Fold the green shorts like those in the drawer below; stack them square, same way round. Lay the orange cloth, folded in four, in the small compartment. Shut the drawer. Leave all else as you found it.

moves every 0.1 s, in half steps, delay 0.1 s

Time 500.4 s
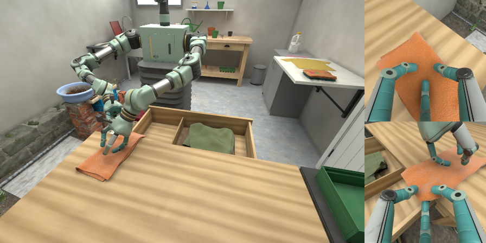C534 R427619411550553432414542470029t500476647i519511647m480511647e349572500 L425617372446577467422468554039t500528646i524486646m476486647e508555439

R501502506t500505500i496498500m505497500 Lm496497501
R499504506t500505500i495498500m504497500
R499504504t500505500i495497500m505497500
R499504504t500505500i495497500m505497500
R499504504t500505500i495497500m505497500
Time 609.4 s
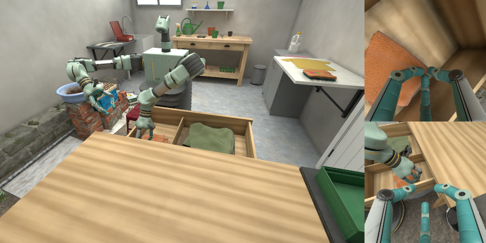C534 R407604427564564458426538445044t500470647i526515647m474515647e336576513 L446650417484592463464460416002t500511644i507496643m493496643e511553441

hold
Li506496503m494496503
hold
hold
L502502502
L502508502e503522493
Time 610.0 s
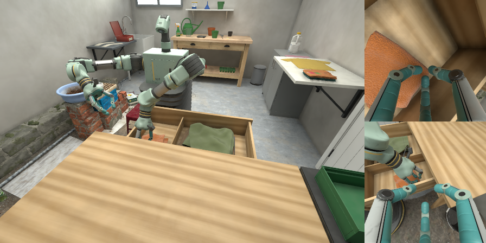C534 R407604427564564458426538445044t500470647i526515647m474515647e336576513 L445651417484591463464460416015t500516647i514492646m486492647e511554441

L502512502e506530490
L503512503e506532490
L504508507
L505504511
L506502515
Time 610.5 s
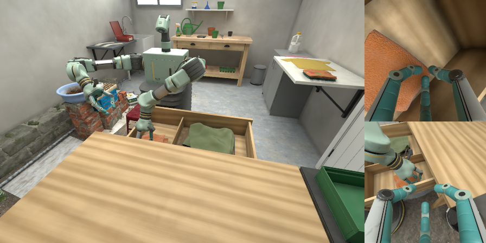C534 R407604427564564458426538445044t500470647i526515647m474515647e336576513 L446653417484591463464460416015t500516647i514492646m486492647e512558440

L506500517
L508500517
L508498517
L508498517
L505496513
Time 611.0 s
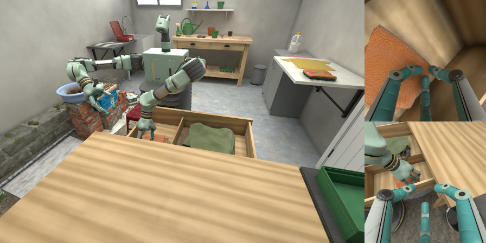C534 R407604427564564458426538445044t500470647i526515647m474515647e336576513 L447654421484591463464460416015t500516647i514492646m486492647e513558440

hold
hold
L503498503
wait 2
L501494496
L498492490
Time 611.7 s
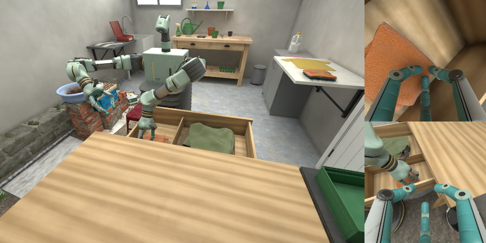C534 R407604427564564458426538445044t500470647i526515647m474515647e336576513 L447653422484591463464460416015t500516647i514492646m486492647e513557440

L496490482
L493492479
L493494477
L493500477
L496504484
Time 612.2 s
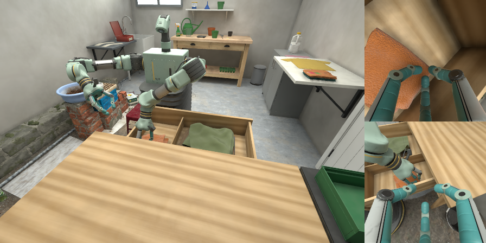C534 R407604427564564458426538445044t500470647i526515647m474515647e336576513 L445652417484591463464460416015t500516647i514492646m486492647e512558440

L498510492
L502508500
hold
L504500507
L505500511
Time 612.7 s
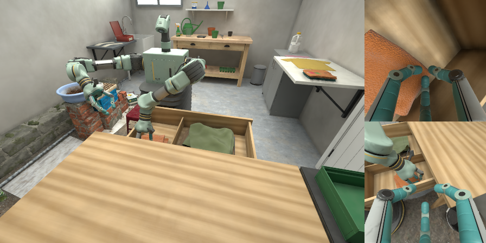C534 R407604427564564458426538445044t500470647i526515647m474515647e336576513 L445654416484591463464460416015t500516647i514492646m486492647e512559439

L506500517
L508500517
L508498519
L508498517
L506496517
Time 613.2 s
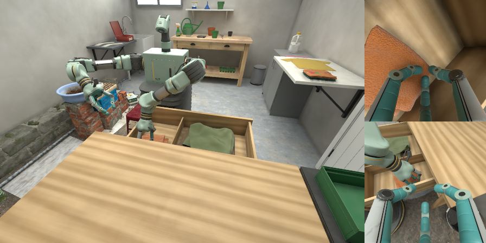C534 R407604427564564458426538445044t500470647i526515647m474515647e336576513 L446655420484591463464460416015t500516647i514492646m486492647e513559439

L505498513
L504498509
L503498505
hold
hold
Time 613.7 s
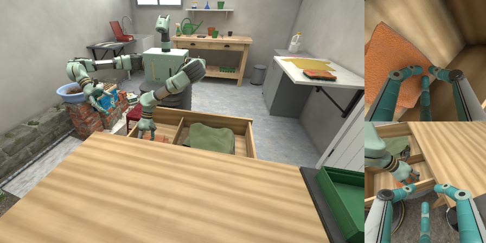C534 R407604427564564458426538445044t500470647i526515647m474515647e336576513 L447655421484591463464460416015t500516647i514492646m486492647e513559439

hold
L502496502
L502492502
L502486502
L501480506
L503478512
L506482527e497482505
